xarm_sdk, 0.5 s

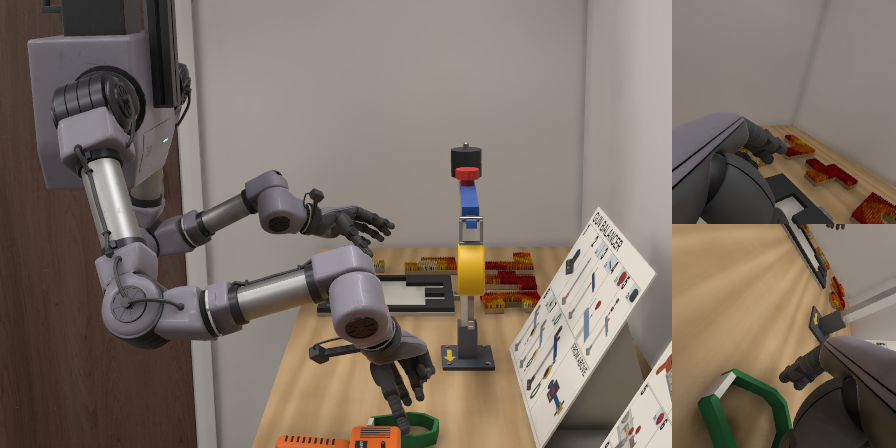R 526 -383 42, 34 -4 -94, 12 99 0, 95, tips 15 -8 124, 25 100 126, 5 103 125, -11 40 66, -27 37 60. L 464 261 136, 81 -13 -58, -31 -93 -22, 96, tips 15 12 123, 26 -105 124, 5 -106 125, -16 -106 122, -40 -102 103. Base. Camera 534 -1784 650, -7 97 -23, 100 7 -3
right.set_servo_cartesian([526.3, -382.8, 41.5, 179.8, 19.9, 173.3])
right.set_gripper_position(838)
right.move_thumb(15.0, -8.2, 124.3)
right.move_index(25.3, 99.8, 126.2)
right.move_middle(5.0, 103.2, 125.5)
right.move_ring(-11.3, 39.8, 66.5)
right.move_little(-27.0, 37.3, 59.8)
left.set_servo_cartesian([464.4, 260.7, 135.7, -159.2, -51.9, -35.2])
left.set_gripper_position(850)
left.move_thumb(15.0, 12.0, 123.1)
left.move_index(25.9, -105.4, 124.4)
left.move_middle(5.0, -106.2, 125.3)
left.move_ring(-16.1, -106.4, 121.7)
left.move_little(-39.7, -102.0, 103.2)
base.move(0.0, 0.0, 0.0)

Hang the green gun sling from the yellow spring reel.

right.set_servo_cartesian([530.6, -383.5, 19.2, 179.9, 20.0, 173.3])
right.set_gripper_position(848)
right.move_thumb(15.1, -9.5, 124.4)
right.move_index(25.3, 102.8, 125.2)
right.move_middle(5.0, 102.8, 125.5)
right.move_ring(-11.3, 39.8, 66.8)
right.move_little(-27.1, 37.7, 59.3)
left.set_servo_cartesian([464.5, 260.6, 135.6, -159.2, -51.9, -35.2])
base.move(0.1, 0.3, 0.0)
